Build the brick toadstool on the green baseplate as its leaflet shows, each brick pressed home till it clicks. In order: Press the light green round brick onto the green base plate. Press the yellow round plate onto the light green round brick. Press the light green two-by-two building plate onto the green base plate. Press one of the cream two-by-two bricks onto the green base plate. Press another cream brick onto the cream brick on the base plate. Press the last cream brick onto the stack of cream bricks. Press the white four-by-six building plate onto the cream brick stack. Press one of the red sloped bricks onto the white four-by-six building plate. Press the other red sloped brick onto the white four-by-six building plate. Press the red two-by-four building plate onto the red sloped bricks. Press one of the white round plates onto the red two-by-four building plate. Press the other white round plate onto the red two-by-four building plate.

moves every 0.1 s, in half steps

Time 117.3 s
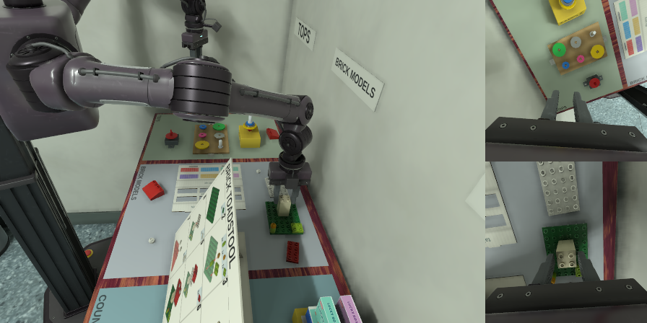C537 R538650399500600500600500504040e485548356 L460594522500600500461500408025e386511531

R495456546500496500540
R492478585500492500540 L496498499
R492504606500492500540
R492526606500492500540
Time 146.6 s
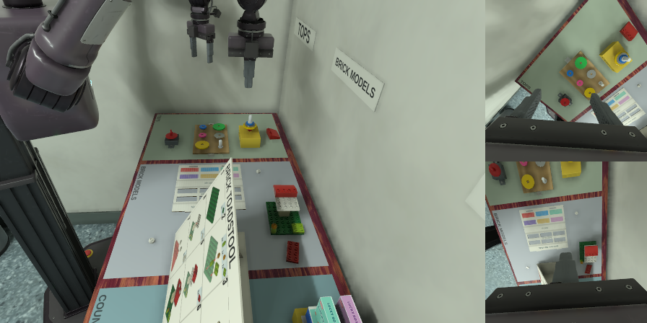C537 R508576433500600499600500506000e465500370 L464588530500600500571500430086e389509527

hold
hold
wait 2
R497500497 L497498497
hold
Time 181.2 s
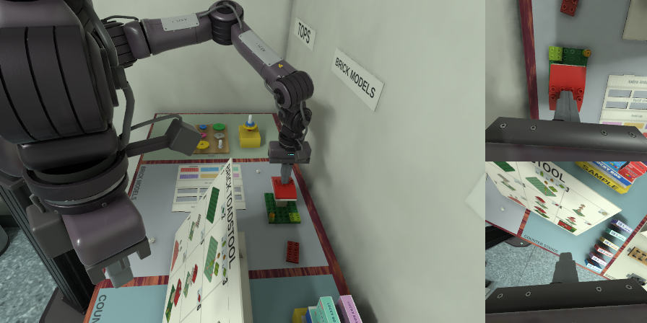C537 R472576292500600500563500422000e396500291 L538640410501600500400501495000e491541460

L496512501
L496502501
L496496501
L496492499
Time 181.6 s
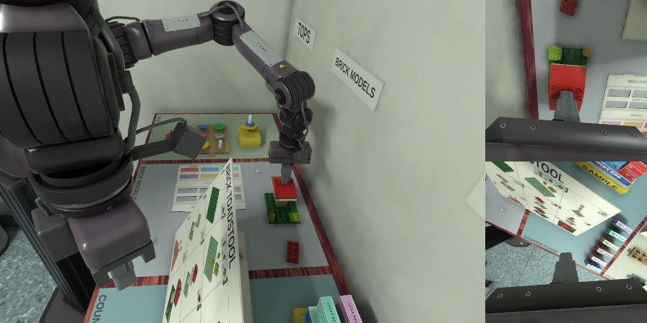C537 R472576291499600500563500422000e396500291 L538639410500600500400500495000e491541460

L496490499
hold
hold
hold
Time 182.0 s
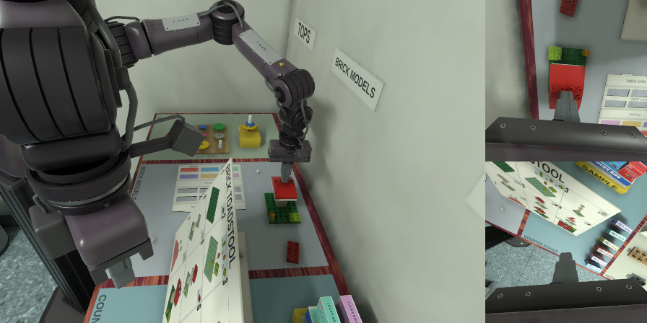C537 R472576292500600500562500422000e396500291 L538638410500600500400500495000e491541461

L499470496
L499446484500502500540
L499464443500508500540
L501502401500514500540e522496408
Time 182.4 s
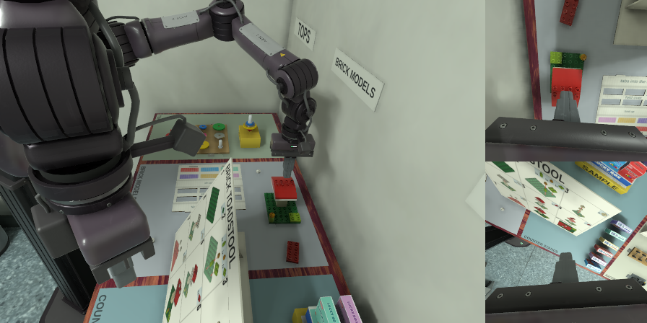C537 R472576292500600500563500422000e396500291 L538632405500600500400500498000e491538457

L503528379500516500540
L503542379500516498540
L502550385500516498532
L503552391500516500500
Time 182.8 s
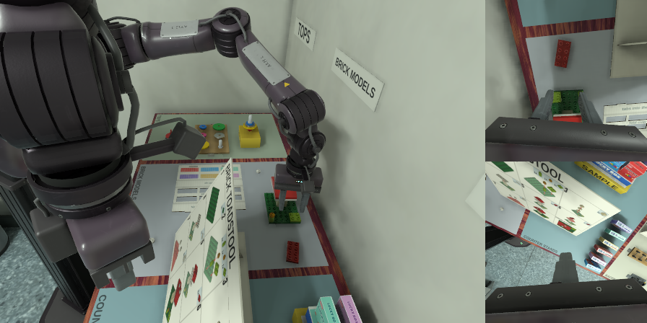C537 R472576291500600500563500422000e396500291 L540640378500600500401500510051e495543432

L500554409498514500500
L499556429498512498500
L500552462500508498500
L500542488
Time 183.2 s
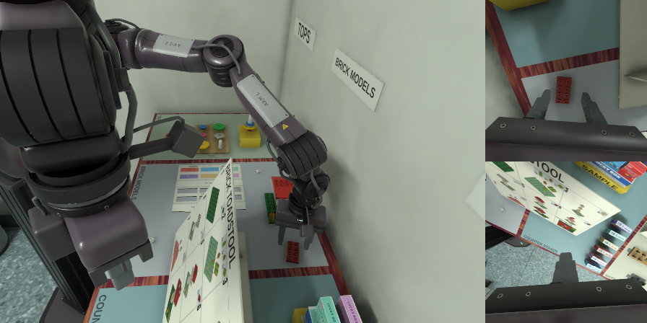C537 R472576291500600500563500422000e396500291 L540653362499600501402499519054e492554413

L500522502498502500500
hold
hold
hold
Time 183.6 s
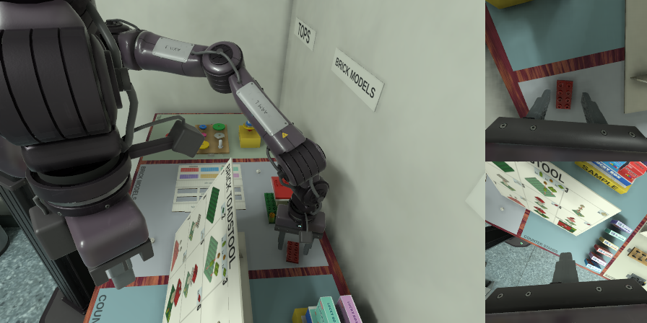C537 R472576292500600500563500422000e396500291 L540656362499600500402499520054e492556412

hold
hold
L497500504
L497500506
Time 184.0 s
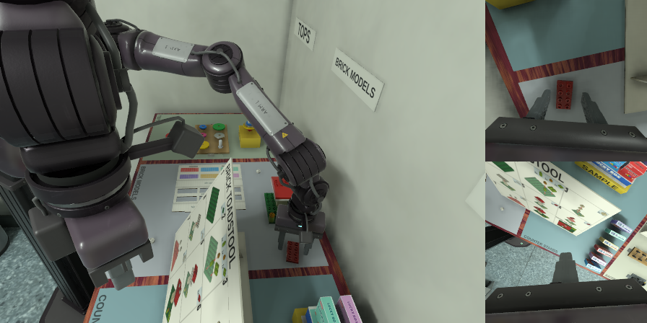C537 R472576291500600500563500422000e396500291 L540656362500600500402500520054e492556412

hold
hold
hold
L500506502500498498493
L502514502
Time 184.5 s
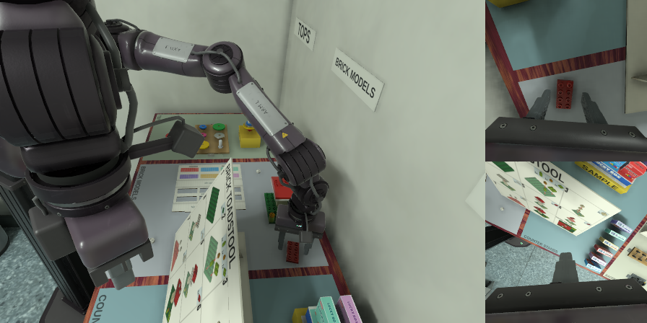C537 R472576291500600500563500422000e396500291 L541657362500600500402500520054e492556412

L499516504500498500500
L499516504
L499516504500498500500
L495514503
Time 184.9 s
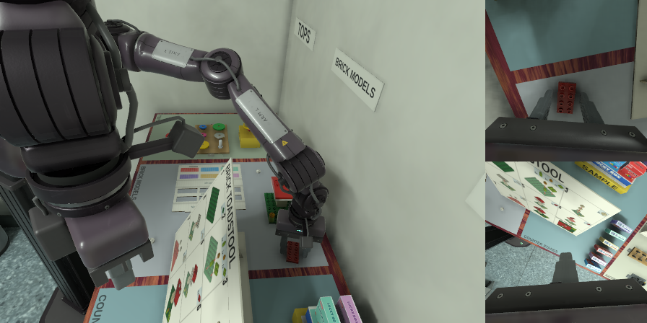C537 R472576291500600500563500422000e396500291 L541661362500600500402500518047e491559410

L496510501
hold
L496500501
L497500504500500500460
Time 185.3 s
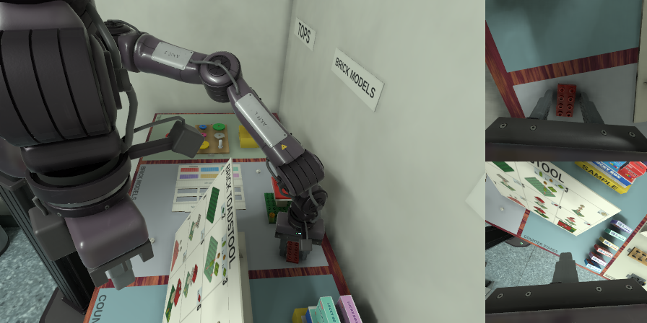C537 R472576291500600500563500422000e396500291 L541662362500600500402500518047e491561410

L497500504500500500460
L495498503500500500460
hold
L497498504500500500460
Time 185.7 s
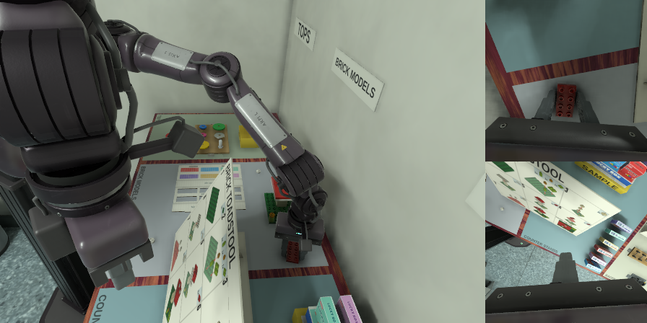C537 R472576291500600500563500422000e396500291 L541663362500600500402500518031e490561409

L497498504500500500469
hold
hold
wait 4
L495478503500504500500
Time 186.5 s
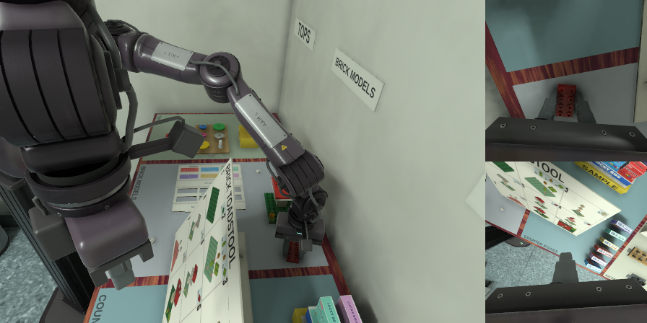C537 R472576291500600500563500422000e396500291 L541663362500600500402500518031e490561409

L495456505500514500500
L496438515500530500500
L493430531500544500500
L492428549500552500500e515448561
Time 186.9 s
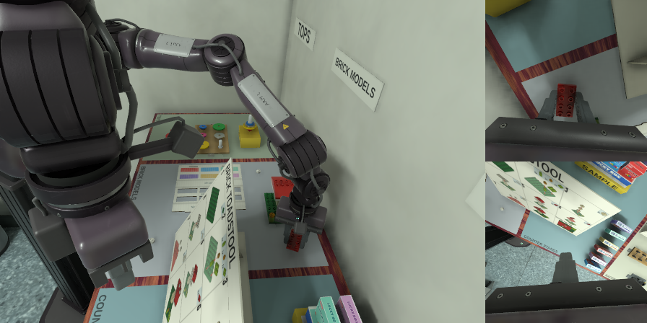C537 R472576291500600500563500422000e396500291 L541652364500600500406500534031e493550417

L490436565500556500500e510450566
L488446575500558502500e506460578
L487454581500558502500e502472577
L487462585500558500500e496472576
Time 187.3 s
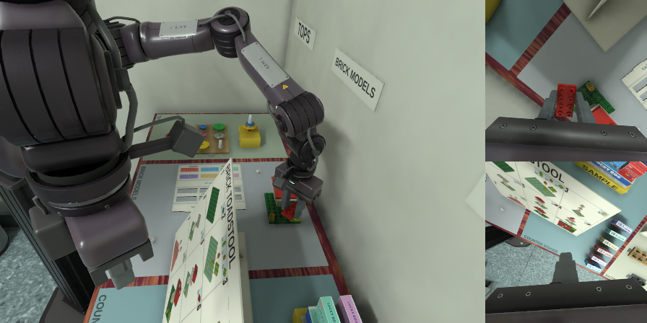C537 R472576292500600500563500422000e396500291 L539638381500600500433500575031e495541436

L488468587500558500500
L486472589500558500500e489486573
L486478587502556500500
L490494577502552500500
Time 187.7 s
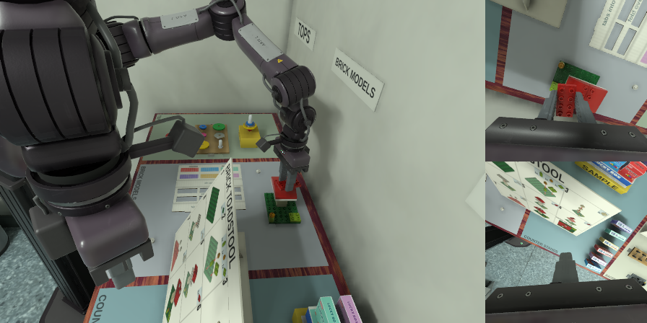C537 R472576292500600500563500422000e396500291 L536632401500600500472500596031e491536454

L490510561500544500500
L494522536500528500500e498522524
L498526512500512500500
L498518502
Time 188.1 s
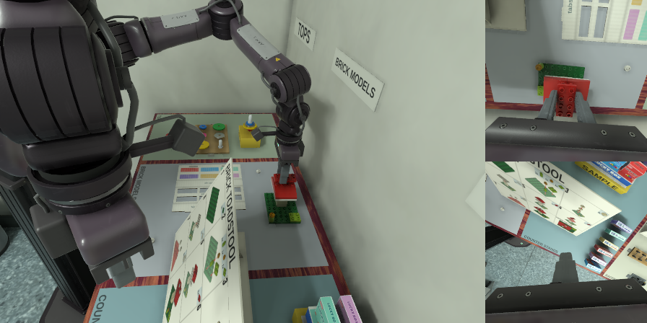C537 R472576292500600500563500422000e396500291 L536636409500600500494500600031e490538461

hold
L496498499
hold
hold
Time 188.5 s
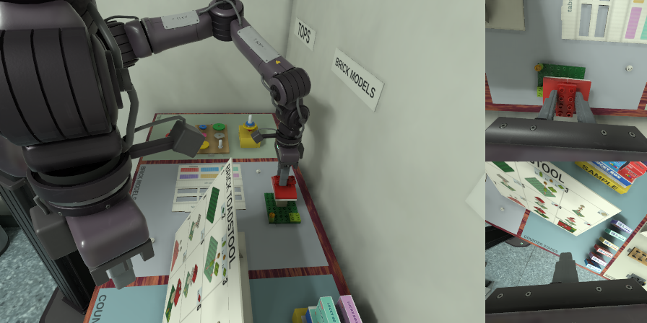C537 R472576292500600500563500422000e396500290 L536637409500600500494500600031e490539461

hold
L498498498
hold
hold
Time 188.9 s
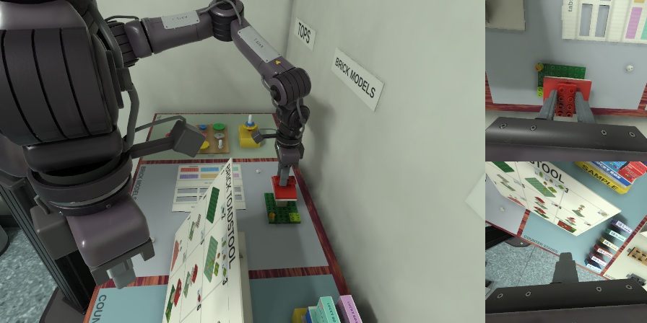C537 R472576292500600500563500422000e396500290 L536637409500600500494500600031e490539461

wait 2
L496500501500502500500
L496502501
L498506500
L498508500
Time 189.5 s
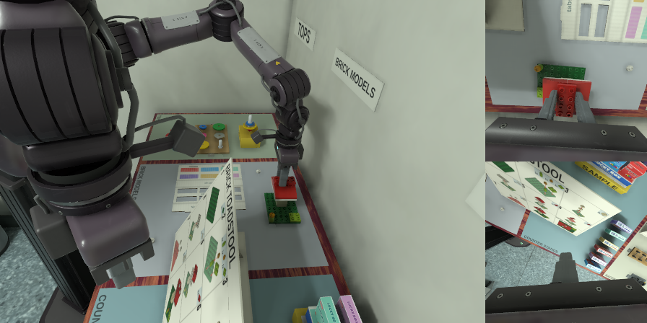C537 R472576292500600500563500422000e396500290 L535638409500600500495500600031e490539461

L498506500
L496506499
L496508501e505516493
L496510499
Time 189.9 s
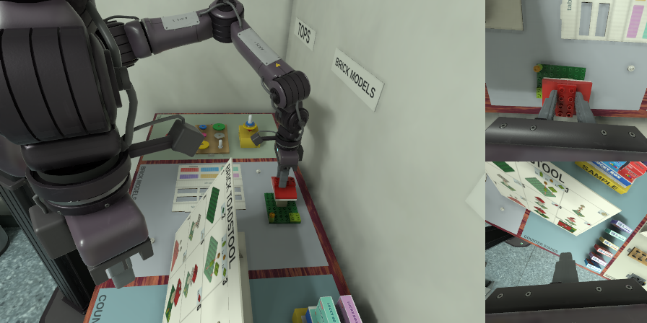C537 R472576292500600500563500422000e396500291 L536639409500600500495500600031e490540461

hold
hold
hold
hold
L496500501
